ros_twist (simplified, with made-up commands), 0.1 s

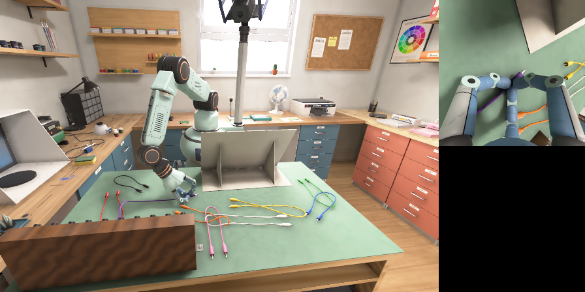R 434 -106 826, -10 54 -83, 77 57 28, 6, tips 0 -11 133, 10 6 131, -9 6 133. Base. Camera 1141 -75 1339, -92 12 -38, 13 99 1

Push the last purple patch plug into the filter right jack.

twist: {linear: {x: 0.010, y: -0.021, z: 0.101}, angular: {x: -0.12, y: -0.13, z: 0.00}}
gripper: {position: 0.000}
thumb: {thumb_x: 0.000, thumb_y: 0.000, thumb_z: 0.000}
index: {index_x: 0.019, index_y: 0.009, index_z: 0.020}
middle: {middle_x: 0.000, middle_y: 0.000, middle_z: 0.000}
cmd_vel: {linear: {x: 0.000, y: 0.000}, angular: {z: 0.00}}
